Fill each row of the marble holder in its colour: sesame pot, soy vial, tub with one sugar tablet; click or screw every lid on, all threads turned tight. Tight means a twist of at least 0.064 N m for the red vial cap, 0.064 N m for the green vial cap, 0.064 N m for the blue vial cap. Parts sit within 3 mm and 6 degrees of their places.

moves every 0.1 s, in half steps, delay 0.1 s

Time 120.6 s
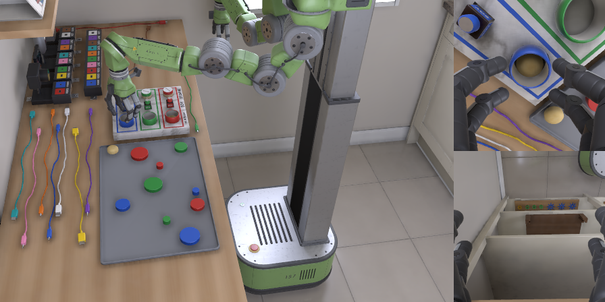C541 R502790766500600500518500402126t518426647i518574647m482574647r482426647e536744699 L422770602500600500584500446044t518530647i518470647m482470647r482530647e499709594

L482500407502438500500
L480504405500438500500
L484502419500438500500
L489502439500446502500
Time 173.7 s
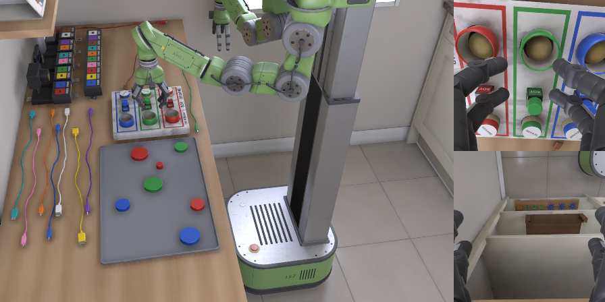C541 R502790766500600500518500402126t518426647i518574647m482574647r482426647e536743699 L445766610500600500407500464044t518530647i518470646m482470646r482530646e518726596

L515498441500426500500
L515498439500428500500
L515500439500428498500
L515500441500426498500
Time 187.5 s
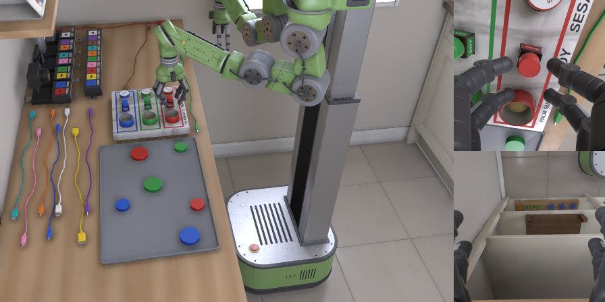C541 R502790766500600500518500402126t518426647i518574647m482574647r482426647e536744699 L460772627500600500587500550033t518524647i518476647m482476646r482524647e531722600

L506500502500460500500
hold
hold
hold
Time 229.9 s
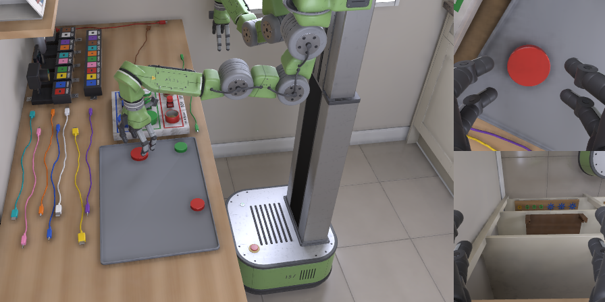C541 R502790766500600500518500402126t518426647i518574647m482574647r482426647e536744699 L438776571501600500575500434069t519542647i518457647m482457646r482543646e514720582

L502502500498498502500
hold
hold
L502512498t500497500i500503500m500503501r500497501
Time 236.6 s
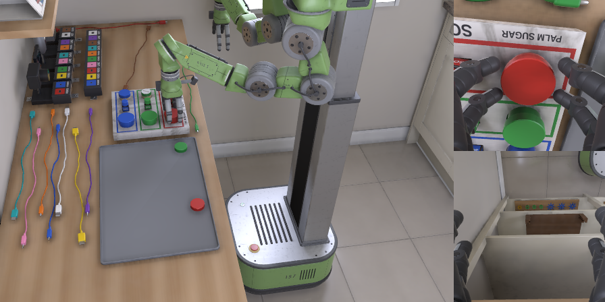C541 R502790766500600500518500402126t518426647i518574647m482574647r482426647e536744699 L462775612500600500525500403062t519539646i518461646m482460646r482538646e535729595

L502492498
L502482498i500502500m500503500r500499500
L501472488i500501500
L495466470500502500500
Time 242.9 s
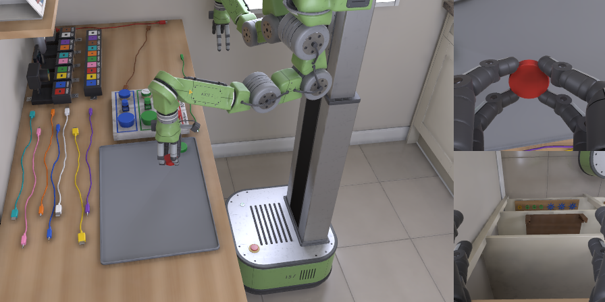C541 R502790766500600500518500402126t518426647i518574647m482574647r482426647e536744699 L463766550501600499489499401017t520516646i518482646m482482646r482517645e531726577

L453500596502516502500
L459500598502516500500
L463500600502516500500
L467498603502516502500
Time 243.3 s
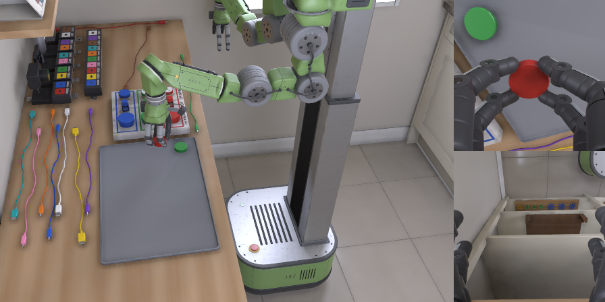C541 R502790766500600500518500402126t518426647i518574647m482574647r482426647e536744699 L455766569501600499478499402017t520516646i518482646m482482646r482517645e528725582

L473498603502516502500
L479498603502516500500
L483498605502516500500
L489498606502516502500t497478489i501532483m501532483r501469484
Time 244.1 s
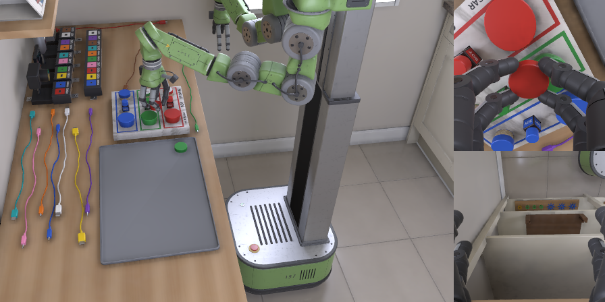C541 R502790766500600500518500402126t518426647i518574647m482574647r482426647e536744699 L448766619500600499454499411018t520516646i518482646m482482646r482517645e520722600

L517498605502516500500i502532483m502532483r502469484
L523498603502516500500i502532483m502532483r502469484
L526500595502518502500i502532483m502532483r502469484
L523508573502516502500i502532483m502532483r502469484
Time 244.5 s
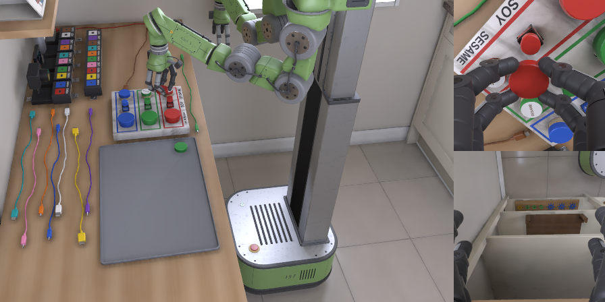C541 R502790766500600500518500402126t518426647i518574647m482574647r482426647e536744699 L452766641500600499443499418018t519516646i518482646m482482646r482517645e520720608

L518516549502516500500i502532483m502532483r502469484
L509520524502514500500i502532483m502532483r502469485
L504520506500510500500i502532483m502532483r502469485
L502512498i502533483m502532483r502469485
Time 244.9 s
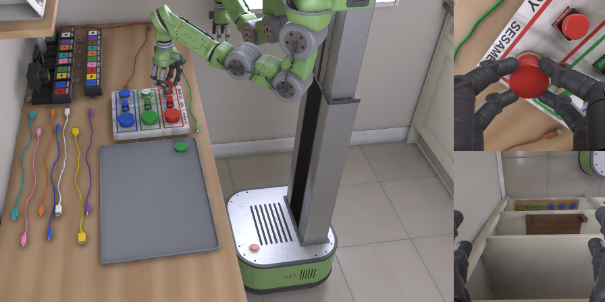C541 R502790766500600500518500402126t518426647i518574647m482574647r482426647e537744699 L454770648500600499435499424018t520516646i518482646m482482646r482517645e520722611

Li502533483m502532483r502469484
L502498498502500500500i502533483m502532483r502469484
Li502532483m502532483r502469484
Li502532483m502532483r502469484
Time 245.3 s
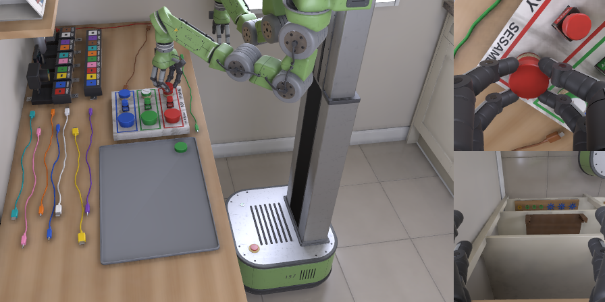C541 R502790766500600500518500402126t518426647i518574647m482574647r482426647e536744699 L454771648500600500434500425018t520516646i518482646m482482646r482517645e520723611

L502502498i502533483m502532483r502469484
L504506498i502533483m502532483r502469485
L504512496i502533483m502532483r502469485
L502514498i502533483m502532483r502469485
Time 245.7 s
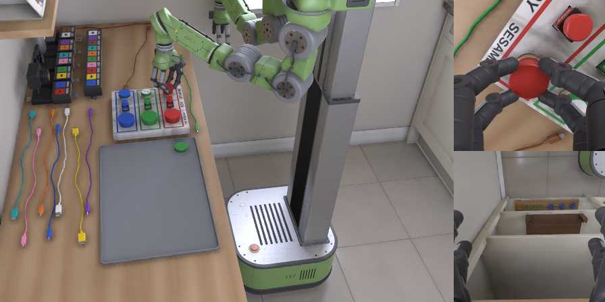C541 R502790766500600500518500402126t518426647i518574647m482574647r482426647e536744699 L454772648500600500435500424018t520516646i518482646m482482646r482517645e521724611

L502510498i502532483m502532483r502469484
Li502532483m502532483r502469484
Li502532483m502533483r502469484
Li502533483m502533483r502469484e498528502
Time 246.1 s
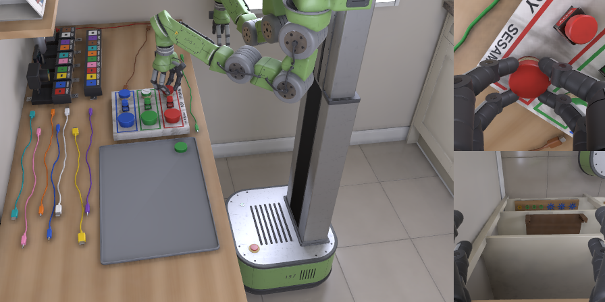C541 R502790766500600500518500402126t518426647i518574647m482574647r482426647e536744699 L454774648500600500434500424018t520516646i518482646m482482646r482517645e521725611

Li502533483m502533483r502469484e498526502
Li502532483m502532483r503469485
Li503532483m503532483r503469485
Li503532483m503533483r503469485
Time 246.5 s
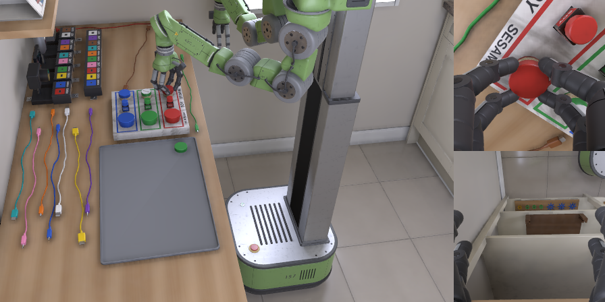C541 R502790766500600500518500402126t518426647i518574647m482574647r482426647e536744699 L454774648500600500434500424018t520516646i518482646m482482646r482517645e520727611

L502504498i503533483m503533483r503469484
L502512498i503533483m503533483r503469484
L502518498i503532483m503533483r503469484
L504524498i503532483m503532483r503469484
L504532498i503532483m503532483r503470485
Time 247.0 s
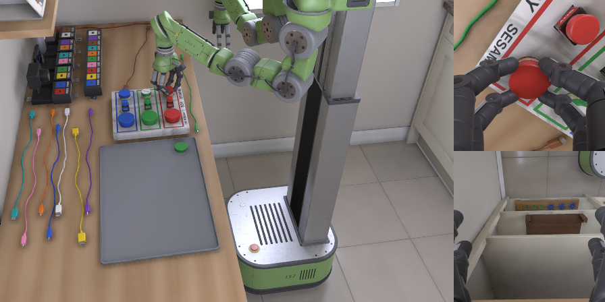C541 R502790766500600500518500402126t518426647i518574647m482574647r482426647e536744699 L454775648500600500434500425018t520516646i518482645m482482646r482517645e520728611

L502536498
L502534496
L502530496
L502516496
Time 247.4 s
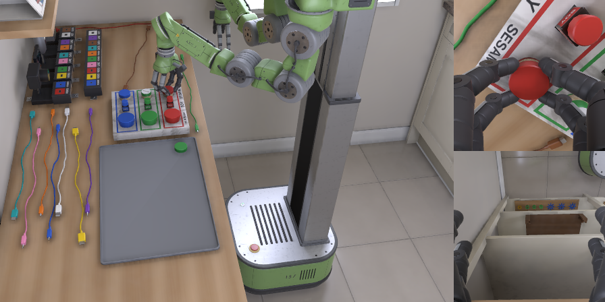C541 R502790766500600500518500402126t518426647i518574647m482574647r482426647e536744699 L454776648499600500434499425017t520516645i518482645m482482645r482517645e520729611

L502504496
L502502498
hold
L504502496t499477489r500469484
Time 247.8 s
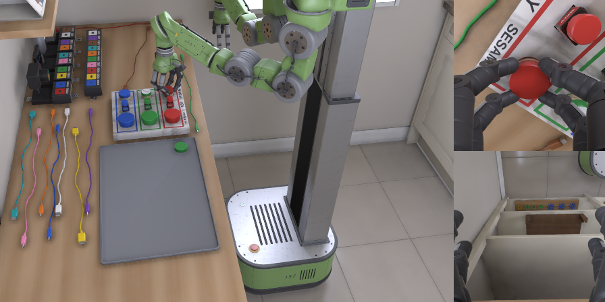C541 R502790766500600500518500402126t518426647i518574647m482574647r482426647e536744699 L454775648500600500434500425018t520516645i518482645m482482645r482517645e520728611

hold
Lt499482492i500525489m500525489r500476489
Lt499494498i500509497m500509497r500491497
Lt499501500i500499500m500499500r500501500
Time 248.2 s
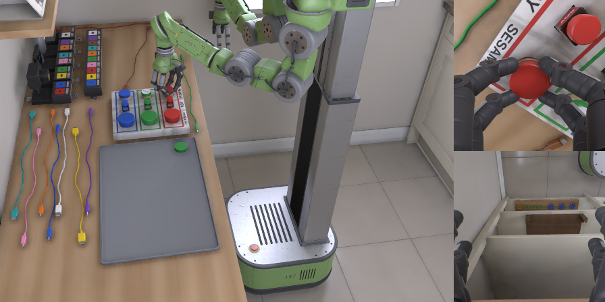C541 R502790766500600500518500402126t518426647i518574647m482574647r482426647e536744699 L454775648500600500434500425020t520517646i518481646m482481645r482519646e521728611

Lt499501500m500499500r500501500
Lt499502500i500499500m500499500r500501500
Lt500502500i500499500m500499500r500501500
L502502498t499507500i500495500m500495500r500505500
Lt499514500i500487500m500486500r500513500
Lt499515500i500483500m500483500r500517500
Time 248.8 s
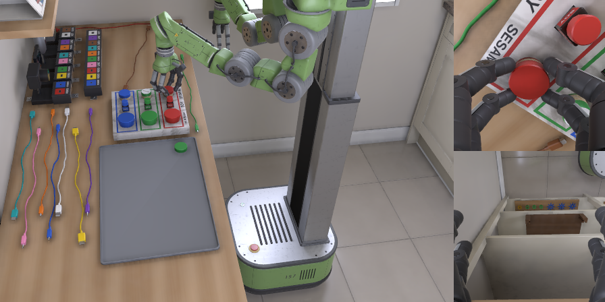C541 R502790766500600500518500402126t518426647i518574647m482574647r482426647e536744699 L454776648500600500434500424033t519525646i518475646m482475645r482524646e520728611

Lt499509501i500490501m500490501r500510501
Li500497501m500497501
hold
L502496498r500499500
L502488498
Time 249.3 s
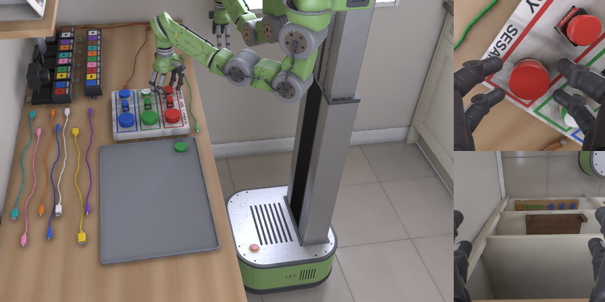C541 R502790766500600500518500402126t518426647i518574647m482574647r482426647e536744699 L454775648500600500434500424052t518534647i518466647m482466647r482534647e520728611

L502476496
L499464484500492500500e496488496
L494456466500482500500
L487466433500474500500
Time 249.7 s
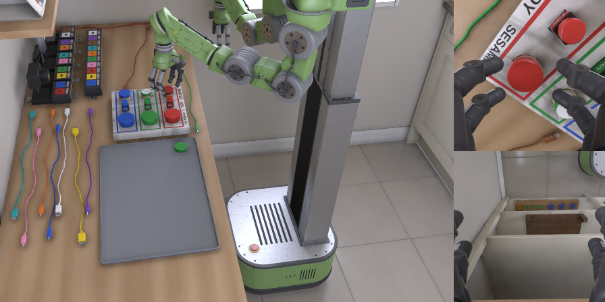C541 R502790766500600500518500402126t518426647i518574647m482574647r482426647e536744699 L453769644500600500439500420051t518534647i518466647m482466647r482534646e520725610

L488482405500468500500
L497494394500464500500
L507498392500464500500
L519498393500464500500
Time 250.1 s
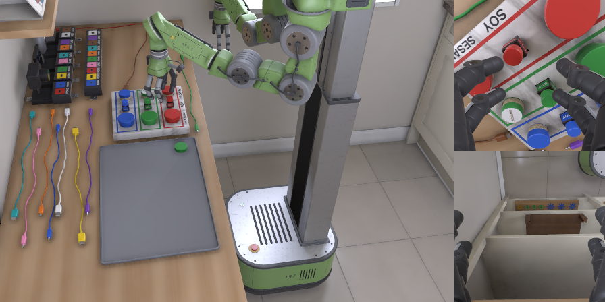C541 R502790766500600500518500402126t518426647i518574647m482574647r482426647e536744699 L452766623500600500461500408051t518534647i518466647m482466647r482534646e523724600

L529498395498464500500
L537498398498464500500
L543500400498464500500
L549504402498464500500
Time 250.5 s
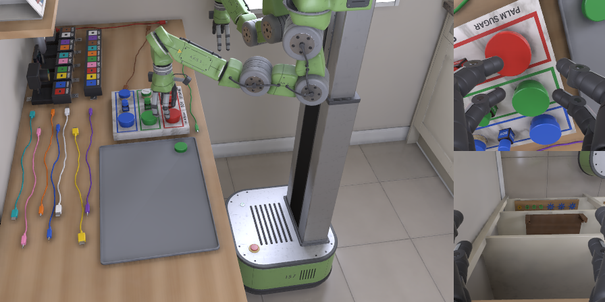C541 R502790766500600500518500402126t518426647i518574647m482574647r482426647e536744699 L458766604500600500484500401051t518534647i518466647m482466647r482534646e530724594

L552508406498464498500
L550520418500464498500
L545532434500466498500
L532538457498472500500
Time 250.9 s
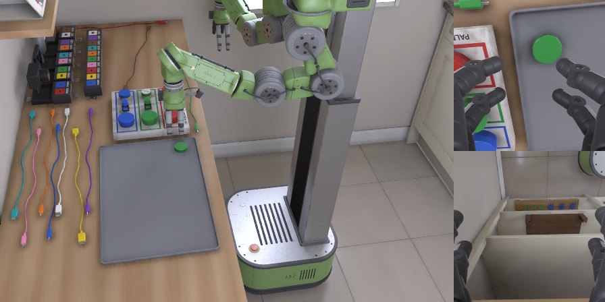C541 R502790766500600500518500402126t518426647i518574647m482574647r482426647e536744699 L468769585500600501512501401051t518534647i518466647m482466647r482534646e540730588

L517538479498480500500
L508524492498488500500
L502508498
L502500500500500500500
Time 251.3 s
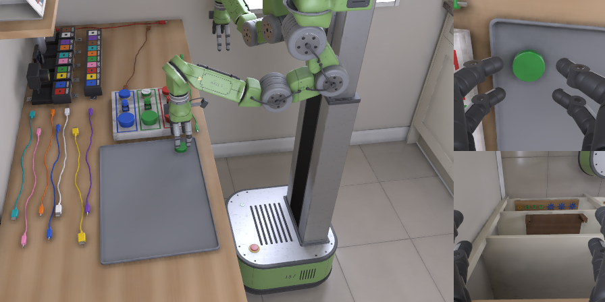C541 R502790766500600500518500402126t518426647i518574647m482574647r482426647e536744699 L471776580500600500525500403051t518534647i518466647m482466647r482534646e545734587

hold
L502498498
R502490500 L502490498
R502476500e500478500 L502476500e492502500
R502470498e500474500 L502472500e492496500
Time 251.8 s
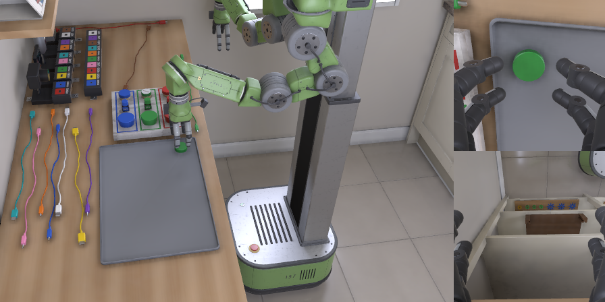C541 R502789766500600500518500402126t518426647i518574647m482574647r482426647e536742700 L471774580500600500524500403051t518534647i518466647m482466647r482534646e544734587

R502476498e500480500 L500476498e496486500
Re500488500 Le498488500
Re502492498 L502498500e500496502
Re502496498 Le502498502
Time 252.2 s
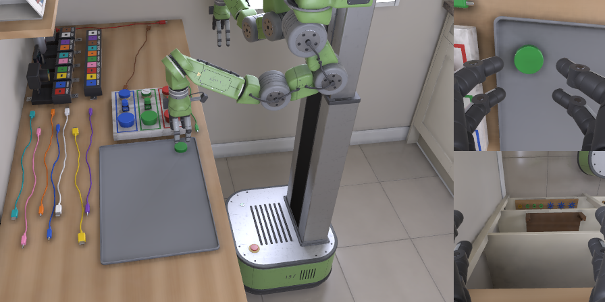C541 R502785766500600500518500402126t518426647i518574647m482574647r482426647e536739700 L471770580500600500524500403051t518534647i518466647m482466647r482534646e543732587

hold
hold
L502512498
L502524498
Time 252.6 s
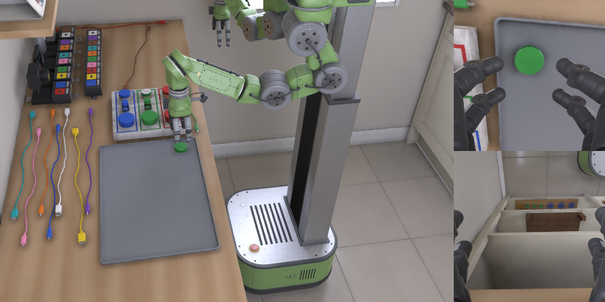C541 R502785766500600500518500402126t518426647i518574647m482574647r482426647e536739699 L471771581500600500524500403051t518534647i518466647m482466647r482534646e544733587

L502528498
L504526498
L504516500
hold
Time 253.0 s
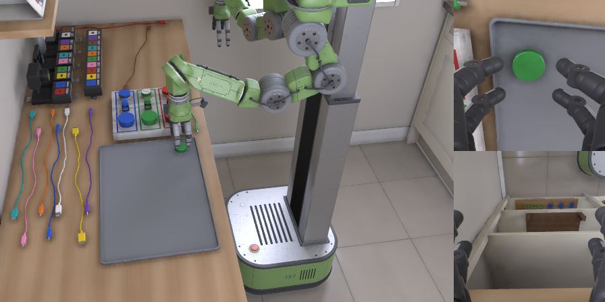C541 R502785766500600500518500402126t518426647i518574647m482574647r482426647e536739699 L471776580500600500524500403051t518534647i518466647m482466647r482534646e544736587

L502498500500500500500
hold
hold
L500514498t500497500i500503500m500503500r500497500
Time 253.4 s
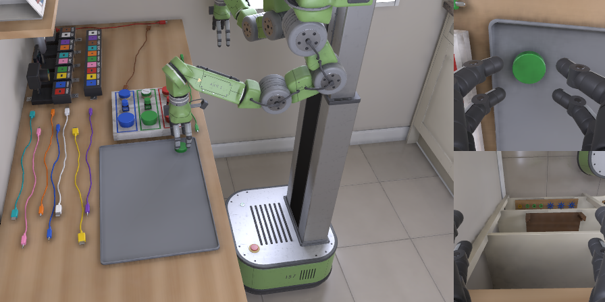C541 R502785766500600500518500402126t518426647i518574647m482574647r482426647e536739699 L471777581500600500524500403051t518534647i518466647m482466647r482534646e544736587

L500528498t500494500i500505500m500505500r500495500
L500532498i500505500
L502530498t500494500i500505500m500505500r500495500
L504522500t500494500i500505500m500505500r500495500
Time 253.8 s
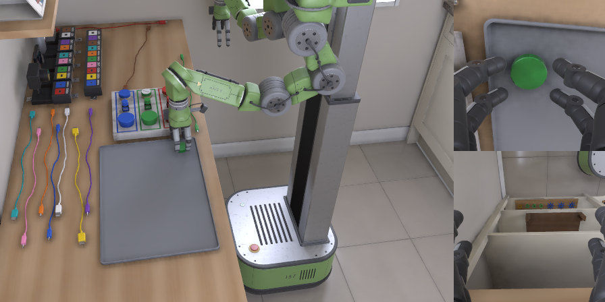C541 R502785766500600500518500402126t518426647i518574647m482574647r482426647e536739699 L470782580500600500524500403042t518529647i518471647m482470647r482530647e545740587

L502510500t500494500i500505500m500505500r500495500
Lt500494500i500505500m500505500r500495500
L502502498t500494500i500505500m500505500r500495500
Lt500494500i500505500m500505500r500495500
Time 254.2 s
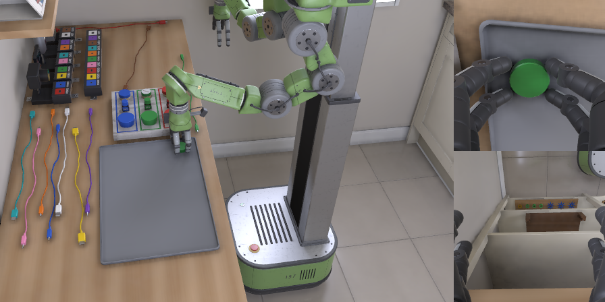C541 R502785766500600500518500402126t518426647i518574647m482574647r482426647e536739699 L470784581500600500524500403031t518522647i518475647m482475647r482525647e545740587

Lt500494500i500505500m500505500r500495500
Lt500499499i500505500m500499500r500495500
L502500500t500500499i500500499m500499500r500495500
L502490500t500497499i500503499m500502499r500499500
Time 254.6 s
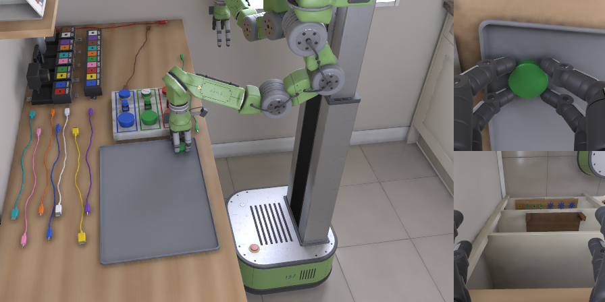C541 R502785766500600500518500402126t518426647i518574647m482574647r482426647e536739699 L470784580500600500524500403024t518518647i518479647m482478647r482520647e545740587

L502476500t500487496i500515495m500517495r500487495
L502454500t500478491i500529488m500530487r500475488
L498438506500502500500t500474487i500536481m500537481r500466481
L487430527i500535482m500534483r500468483
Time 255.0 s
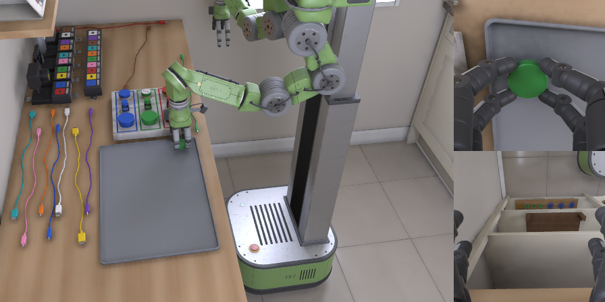C541 R502785766500600500518500402126t518426647i518574647m482574647r482426647e536739699 L470777581500600500524500403019t519516646i518481646m482481646r482517646e544735587

L474432551502502498500e460458508
L458456574500504498500i500533483
L448484588500504500500
L445498596
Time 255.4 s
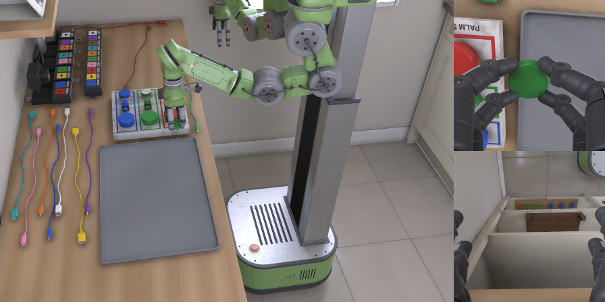C541 R502785766500600500518500402126t518426647i518574647m482574647r482426647e536739699 L463766593501600499522499402017t520515646i518482646m482481645r482517645e534728591

L447500596502502502500
L449500596502504502500
Re500502500 L449500596e444472539
L447498596502502502500
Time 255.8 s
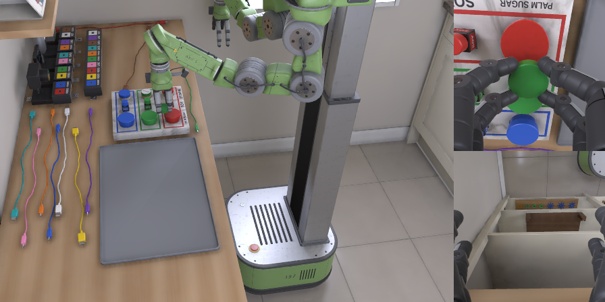C541 R502785766500600500518500402126t518426647i518574647m482574647r482426647e536739699 L452766614501600500520499402017t520515646i518482646m482481645r482517645e522724599

L446498594502504502500
L446500592
L450502588502502502500
L461508570
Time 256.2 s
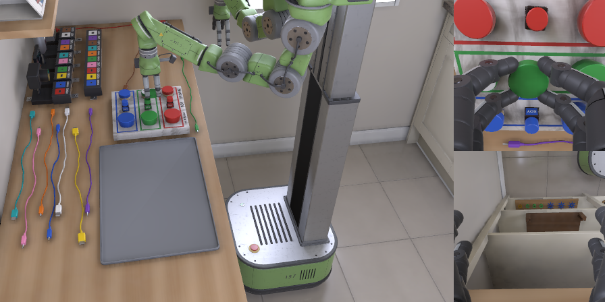C541 R502785766500600500518500402126t518426647i518574647m482574647r482426647e536739699 L440766635502600500518499402017t520515646i518482646m482481645r482517645e509717609

L474516547502504504500
L487520521
L498520504
L502514496
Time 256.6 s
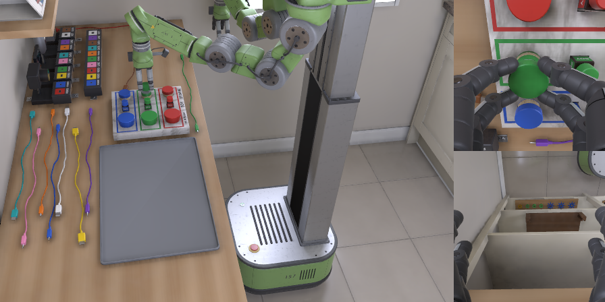C541 R502785766500600500518500402126t518426647i518574647m482574647r482426647e537739699 L435770644501600500516500401017t520515646i518482646m482481645r482517645e505717613

hold
L502500498t498477489i501533483m501532484r501468484
Li501533483m501532484r501468484
Li501533483m501532484r501468484
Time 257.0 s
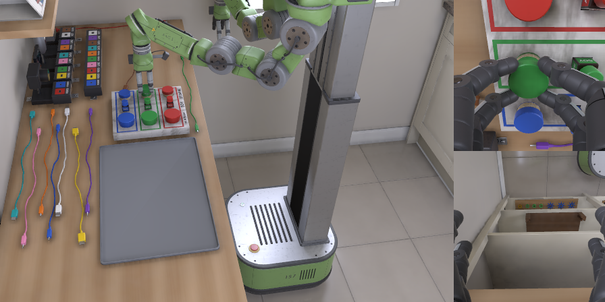C541 R502785766500600500518500402126t518426647i518574647m482574647r482426647e536739699 L435771644500600500516500401017t520515646i518482646m482481645r482517645e505718613

L502502498i501533483m501532484r501468484
L502506498498502500500i502533483m502532484r502468484
L504510498i502533483m502532484r502468484
L504512498500500500500i502533483m502532484r502468484
